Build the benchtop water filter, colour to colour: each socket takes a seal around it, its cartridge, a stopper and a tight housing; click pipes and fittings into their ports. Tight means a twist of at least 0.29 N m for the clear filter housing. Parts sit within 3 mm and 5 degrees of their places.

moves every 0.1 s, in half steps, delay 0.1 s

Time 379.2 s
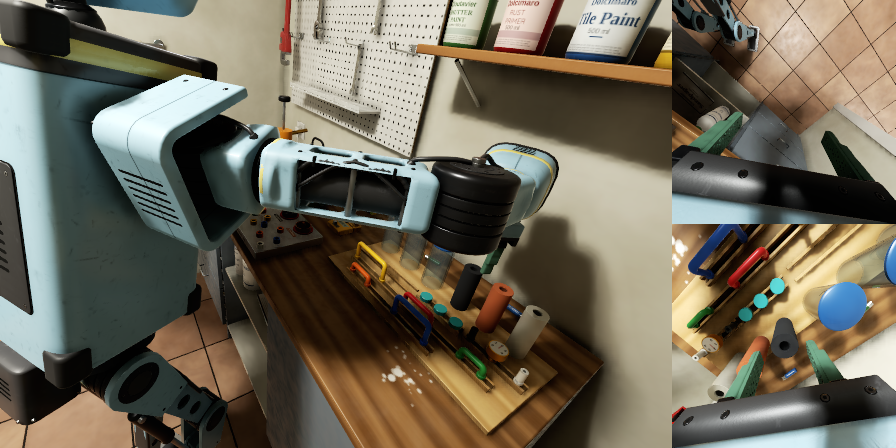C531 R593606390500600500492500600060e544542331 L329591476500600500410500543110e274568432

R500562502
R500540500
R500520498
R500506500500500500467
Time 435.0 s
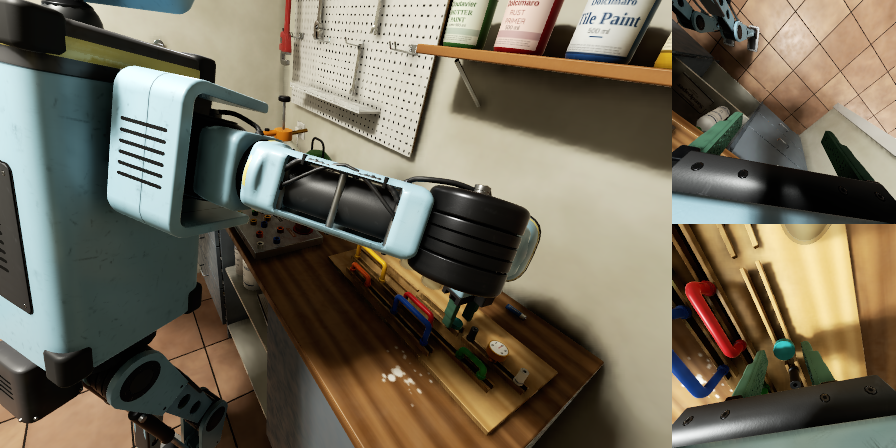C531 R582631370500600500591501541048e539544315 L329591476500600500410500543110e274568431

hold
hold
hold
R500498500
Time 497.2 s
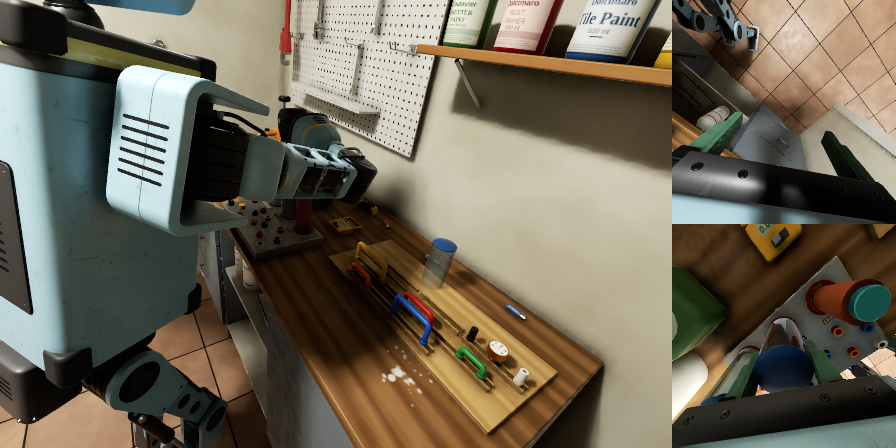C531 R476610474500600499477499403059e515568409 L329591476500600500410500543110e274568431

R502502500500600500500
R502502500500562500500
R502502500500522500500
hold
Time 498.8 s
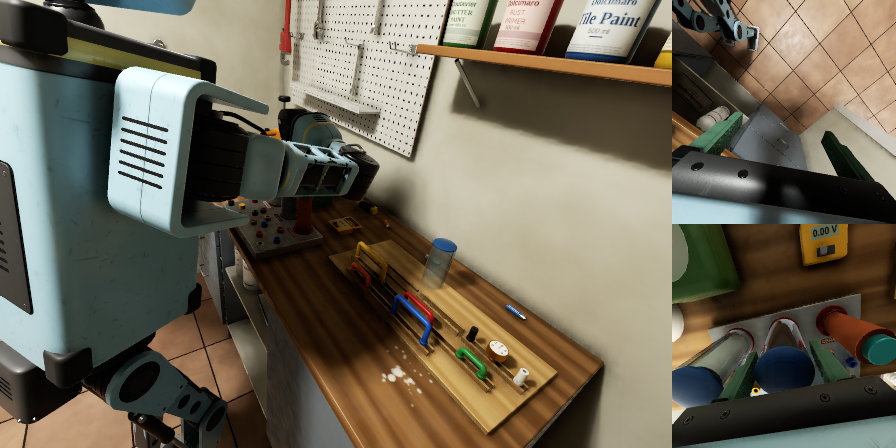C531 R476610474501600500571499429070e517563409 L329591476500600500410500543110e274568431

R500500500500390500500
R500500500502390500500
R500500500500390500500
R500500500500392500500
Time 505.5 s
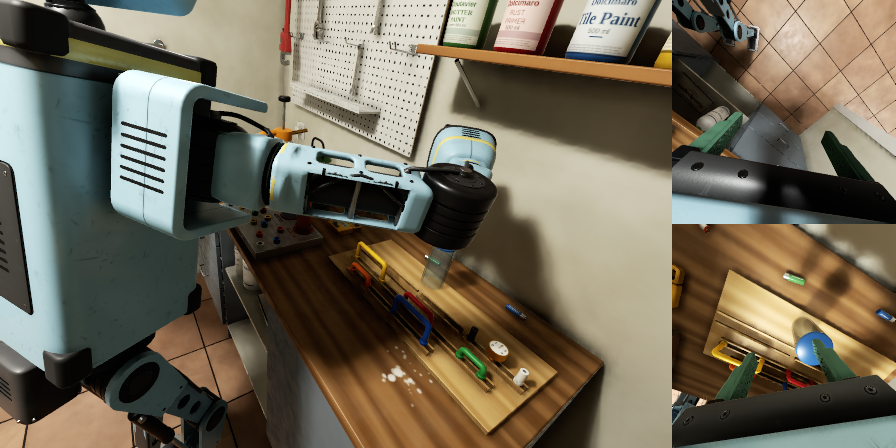C531 R577599414500600500596500473077e546548343 L329591476500600500410500543110e274568431

R541502475
R520502489500498498500
hold
R500500500500500500500
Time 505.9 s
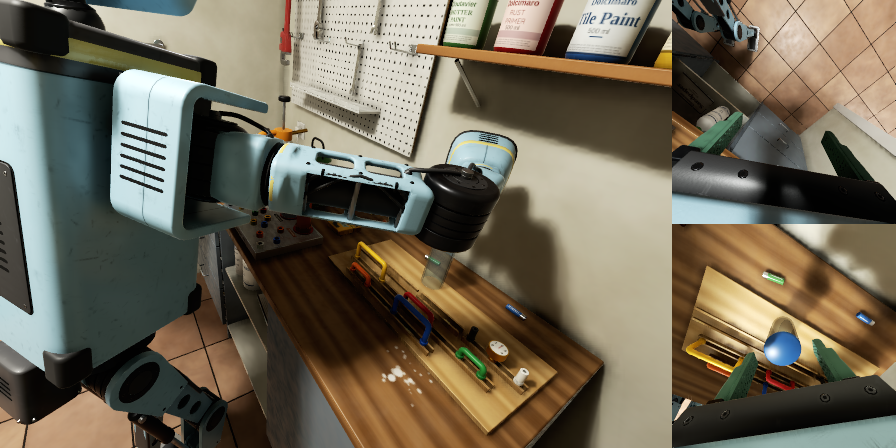C531 R582599411500600500597500475077e546548342 L329591476500600500410500543110e274568431

hold
R498502500
R495514495
R491532490
R492554492
R495566497
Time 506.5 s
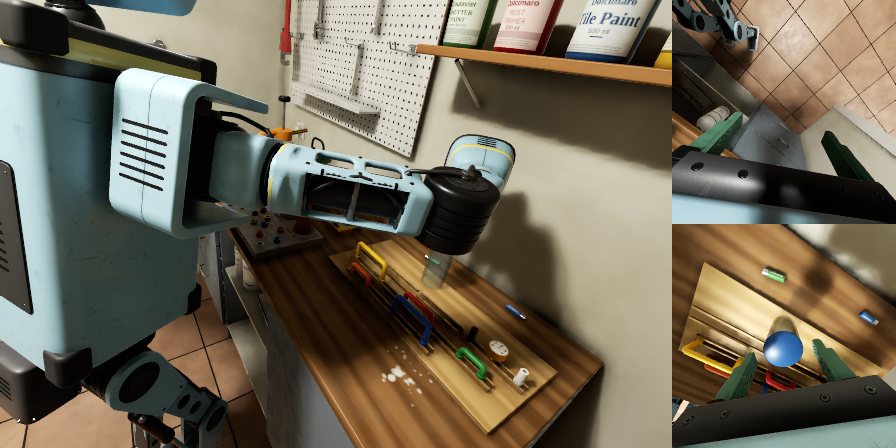C531 R581604409500600500597500475077e545549340 L329591476500600500410500543110e274568431

R498558500
R500544500
R500522500
R500506500500500500467
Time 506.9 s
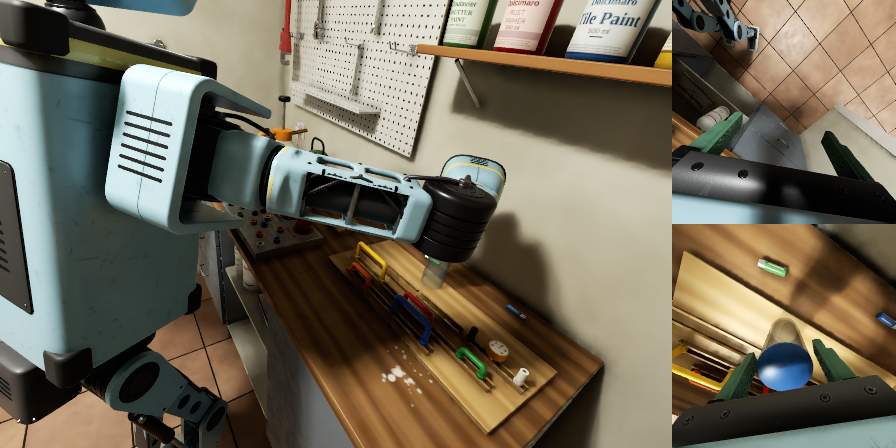C531 R581616409500600500597500475077e545552341 L329591476500600500410500543110e274568431

hold
hold
hold
R500498500
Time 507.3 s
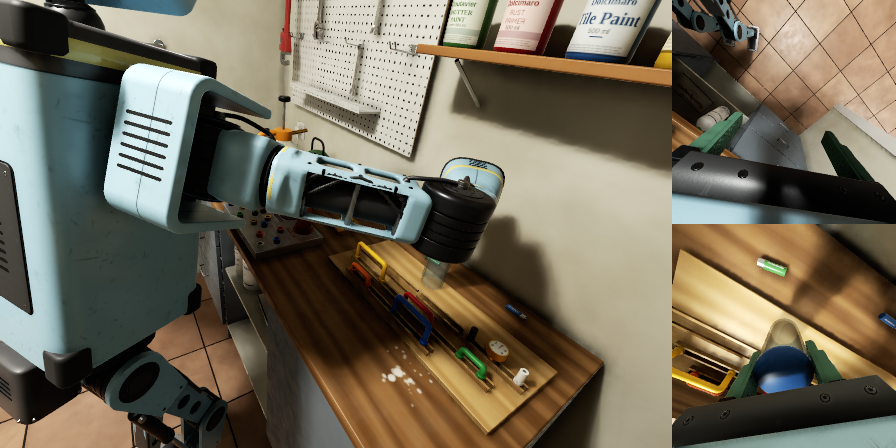C531 R581616409500600500597500475059e545552341 L329591476500600500410500543110e274568431

R500484500
R500468500500498500500
R492460502500492500500
R484460508500482500500
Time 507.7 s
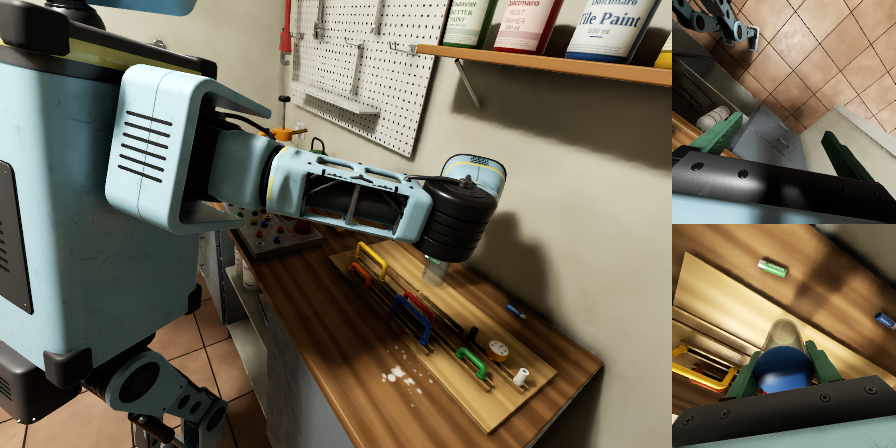C531 R580612409500600500597500477059e545550340 L329591476500600500410500543110e274568431

R467462517500462500500
R451468525498444500500
R438468530500430500500
R430468534500420500500e501490512
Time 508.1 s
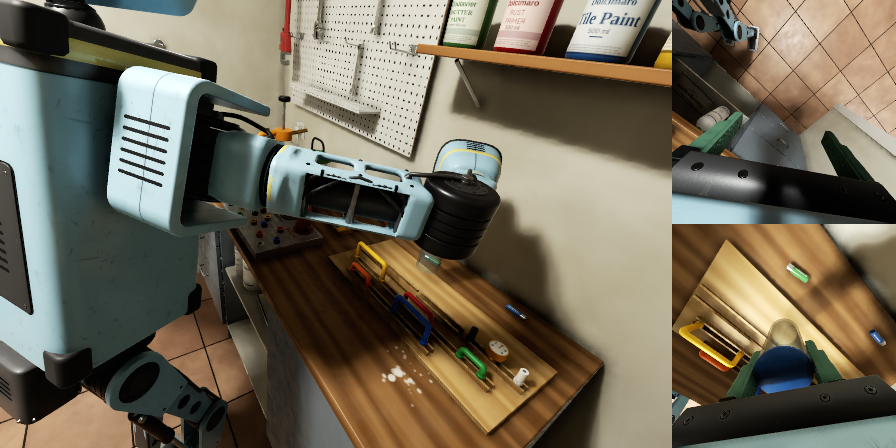C531 R572604414500600500599500510059e545549341 L329591476500600500410500543110e274568431

R426468535500416500500
R425470538500414500500
R426474535498414500500
R427472537498414500500
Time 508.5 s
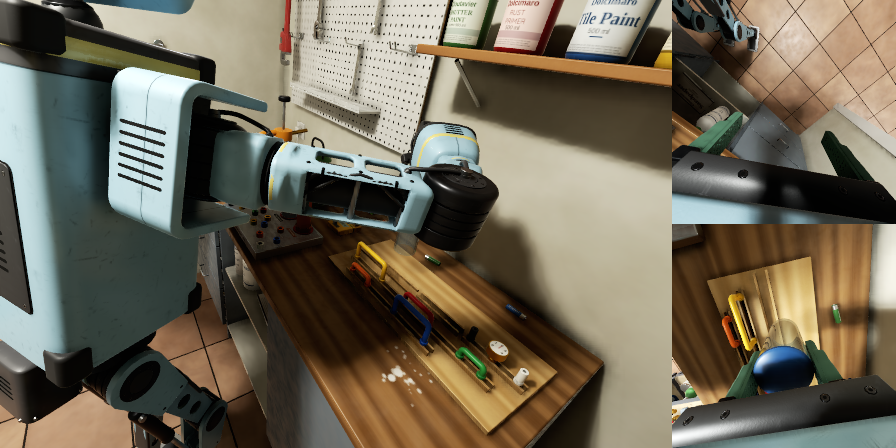C531 R556597421501600500573500569059e546548346 L329591476500600500410500543110e274568431

R426472535500414502500
R426472535500416502500
R427470537500416500500e499492544
R425472538500414500500
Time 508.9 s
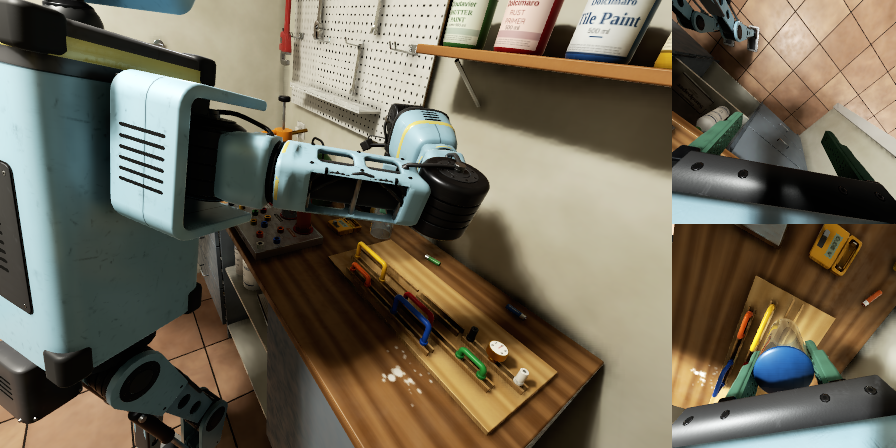C531 R537590430500600500507500600059e546548354 L329591476500600500410500543110e274568431

R425472538500414500500
R426472535500416500500
R426472535500416500500
R426472535500414500500
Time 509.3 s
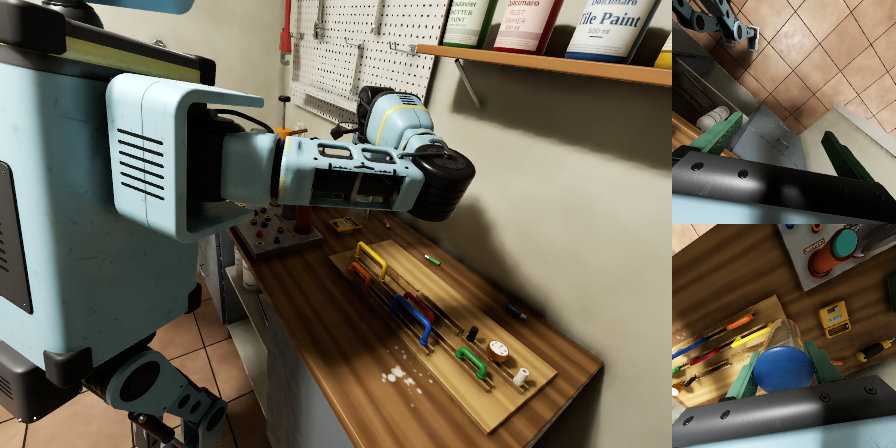C531 R523584437500600500452500588059e544547367 L329591476500600500410500543110e274568431

R427472537500414500500e485482562
R427474537500414500500e484468560
R427476537500416500500e480466559
R428480535500418500500e477466555
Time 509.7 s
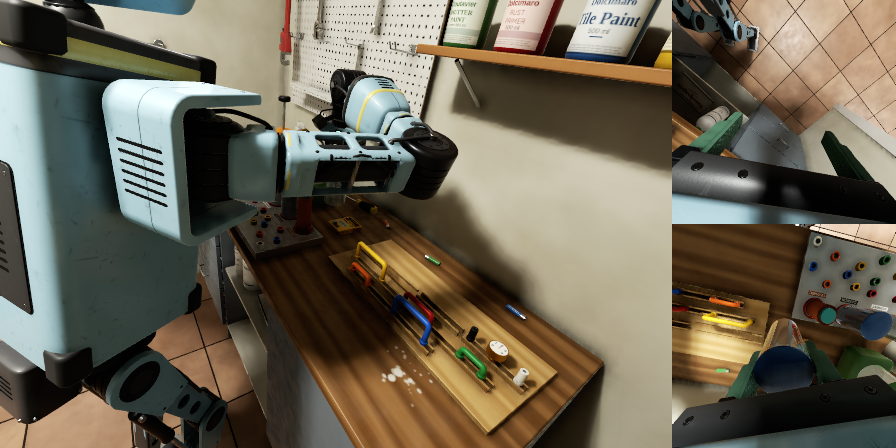C531 R506579446500600500408500539059e540541380 L329591476500600500410500543110e274568431

R432490534500420500500e474478552
R438504530500428500500e476496550
R454506522500448502500
R472506513500468502500
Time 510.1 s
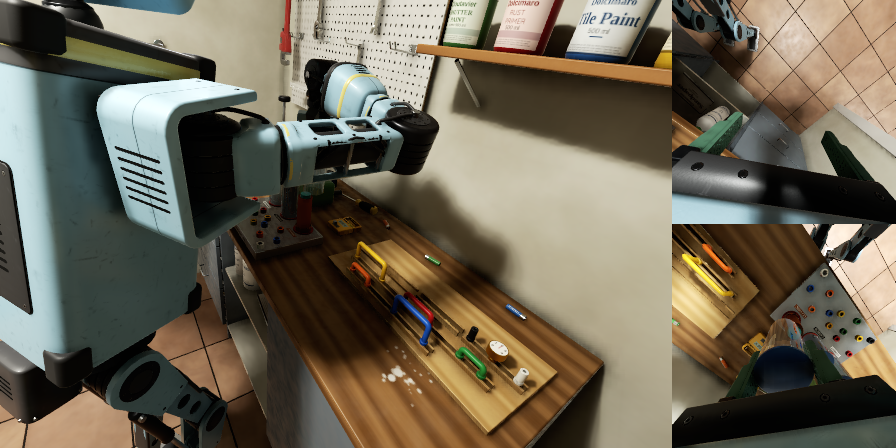C531 R491578453500600499402500480059e535539391 L329591476500600500410500543110e274568431

R487500505502484500500
hold
R500500500
hold
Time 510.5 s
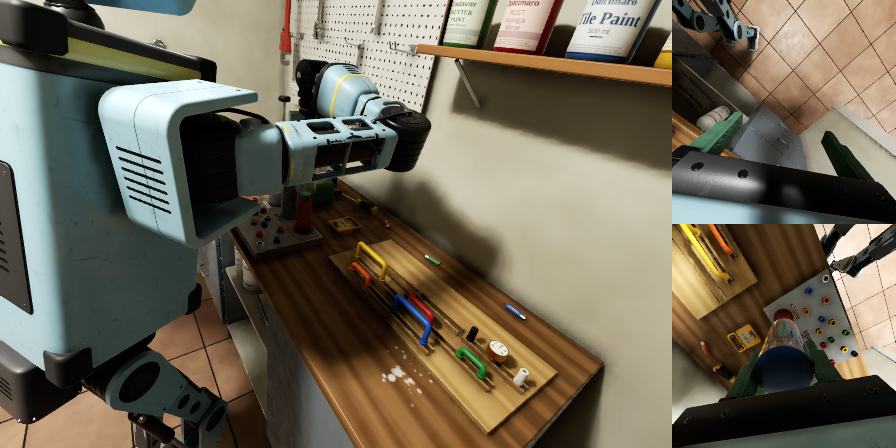C531 R489578454500600500404500473059e534539392 L329591476500600500410500543110e274568431

hold
hold
R502510500
R503522497
R501538498
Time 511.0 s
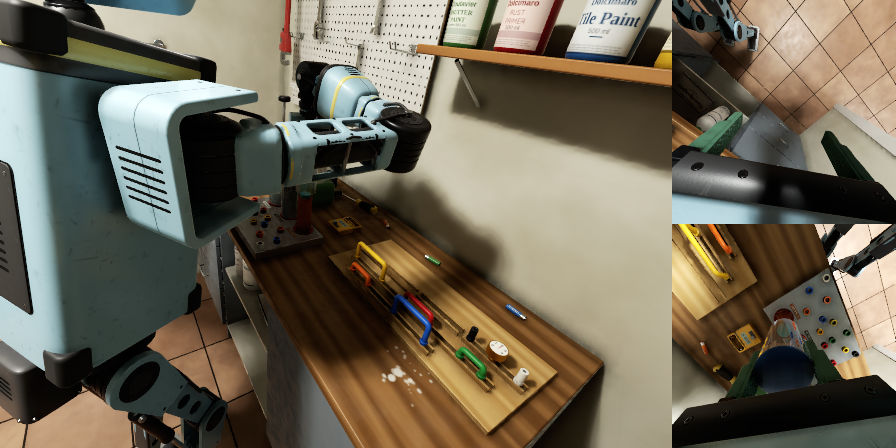C531 R490582453500600500404500473059e534540392 L329591476500600500410500543110e274568431

R500550500
R500568500
R500582500
R500580500
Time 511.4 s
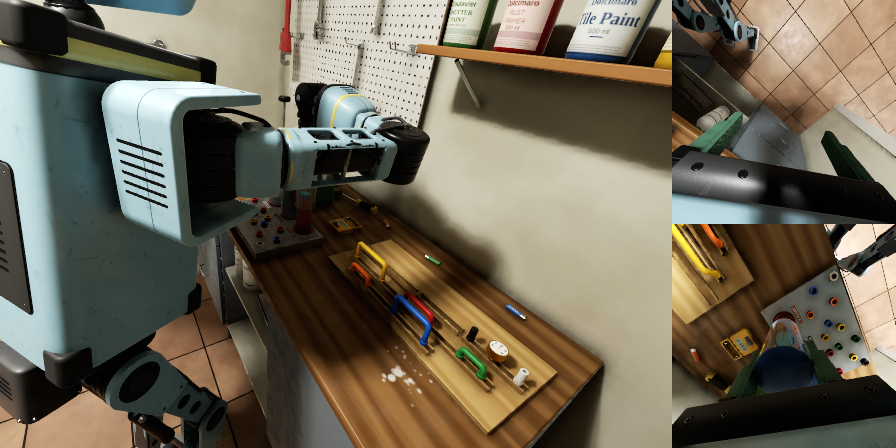C531 R490595453500600500404500473059e535547391 L329591476500600500410500543110e274568431

R500566500
R500548500
R500534498
R500524500
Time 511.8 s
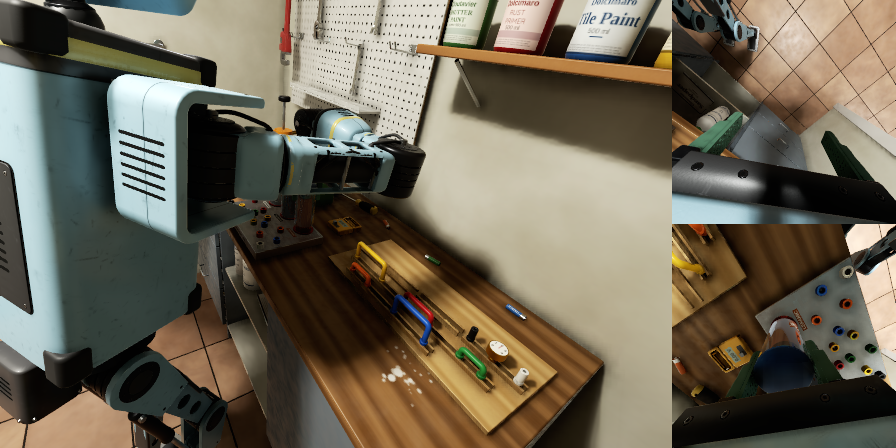C531 R490607453500600500404500473059e535553390 L329591476500600500410500543110e274568431

R500518500500508500506
R500510500498548500500
R501508498498590500500
R501508498498608500500e500504498
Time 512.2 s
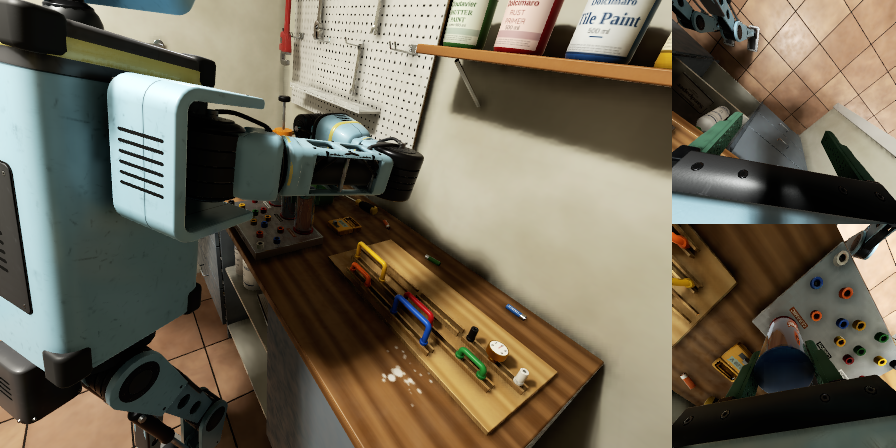C531 R490609454500600500400500508059e534555390 L328591476500600500410500543110e274568431

R501508498498612500500
R501508498498614500500
R501508498499614502500
R501508498499614502500
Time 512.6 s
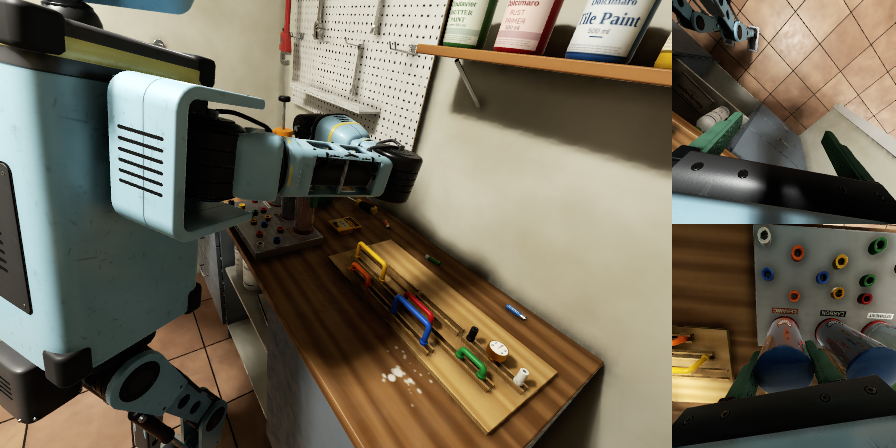C531 R490609454501600500449500586059e534556390 L328591476500600500410500543110e274568431

R501508498499614502500
R501508498500614502500
R501508498500614502500
R501508498500614502500
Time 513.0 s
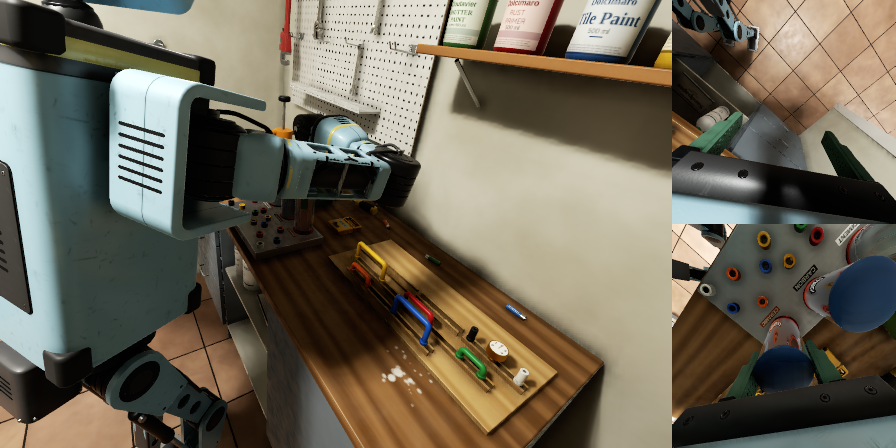C531 R490609454501600499522500598059e533558390 L328591476500600500410500543110e274568431

R501508498500614502500e501508498
R501508498500614502500
R501508498500614502500
R501508498500614502500
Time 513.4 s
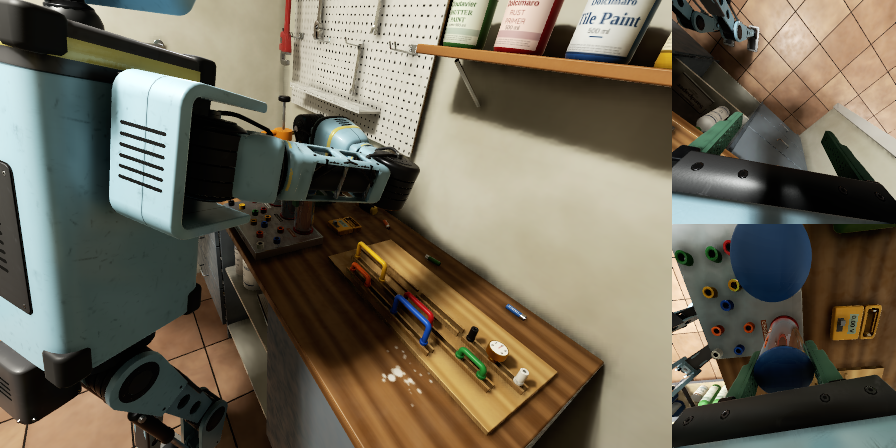C531 R490609453500600499588500547059e533560390 L328591476500600500410500543110e274568431

R501508498500614502500
R501508498500614500500
R501508498500614500500
R502508500500616500500
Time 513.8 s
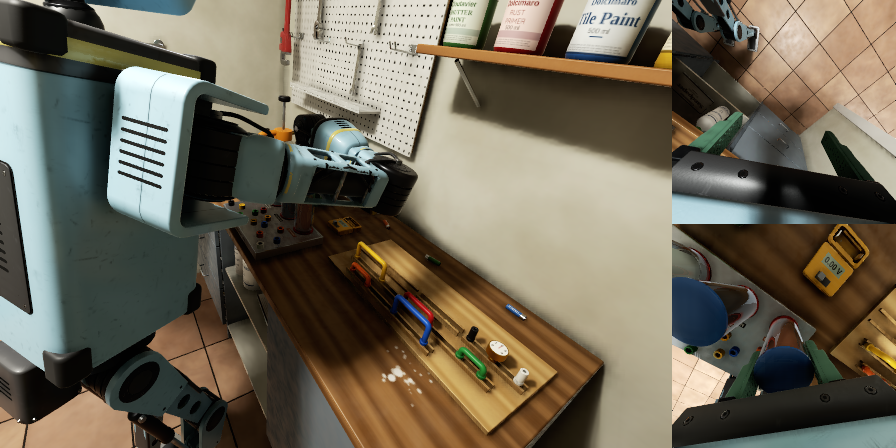C531 R489609453500600499593500464059e533562390 L329591476500600500410500543110e274568431

R504508499500614500500
R503508497500614500500
R503508497500614500500
R503508497500614500500e499510494
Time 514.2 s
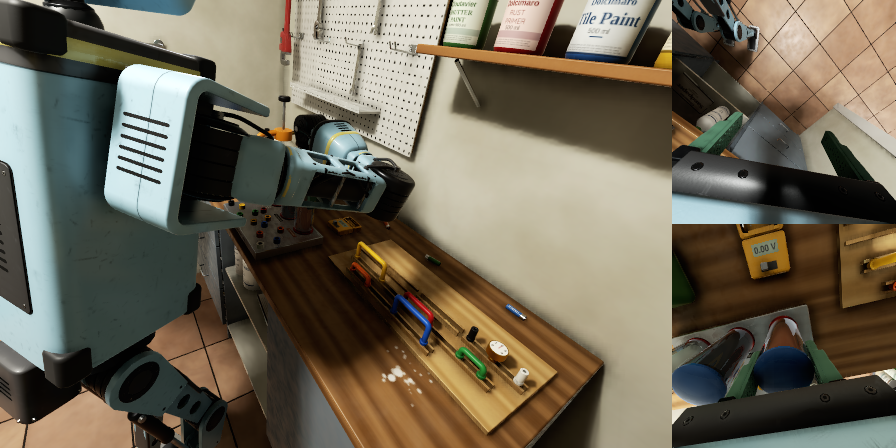C531 R489609454500600499534500406059e532566390 L328591476501600500410500543110e274568431

R503508497500614500500
R503508497500616500500
R503508497500608500500
R503508497500566500500
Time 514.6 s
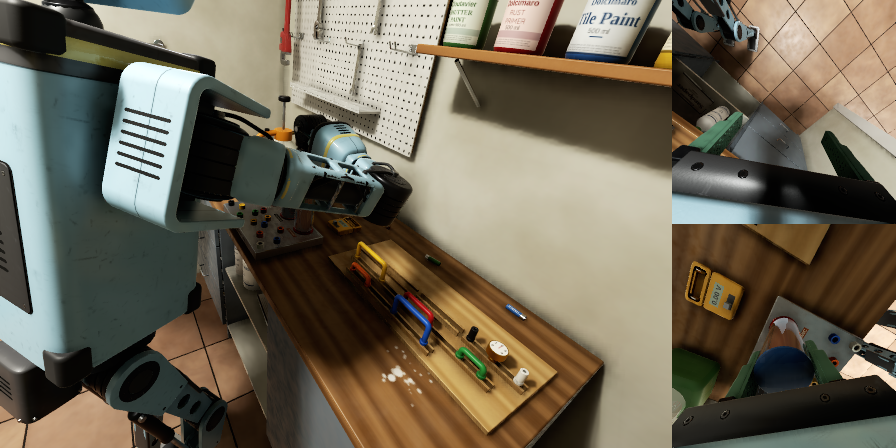C531 R489609454500600500452500412059e531568389 L328591476500600500410500543110e274568431

R503508497500524500500
hold
hold
R501504498500496500511
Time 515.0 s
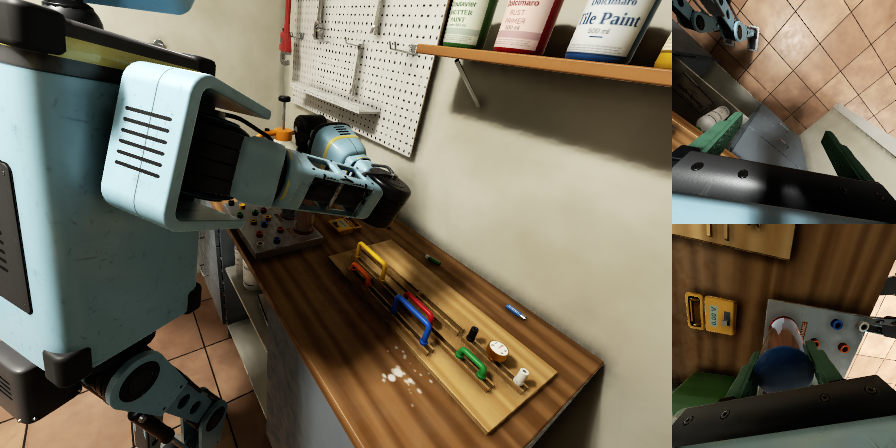C531 R489609454500600500444500417059e531568389 L328591476500600500410500543110e274568431

R500500500500486500500
R500496502500452500500
R498498500500420500500
R500500498500402500500
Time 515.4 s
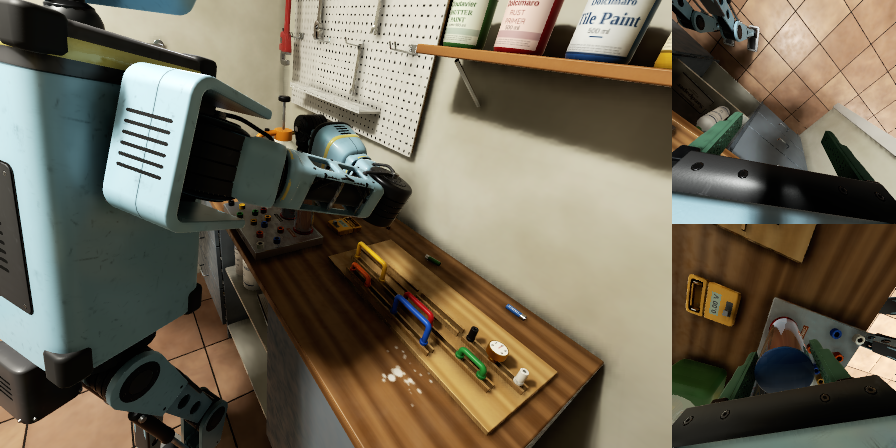C531 R489609453500600499485499401070e531567390 L329591476500600500410500543110e274568431

R500500500500396500500
R500500500500394500500
R500500500500392502500
R500500500500392500500
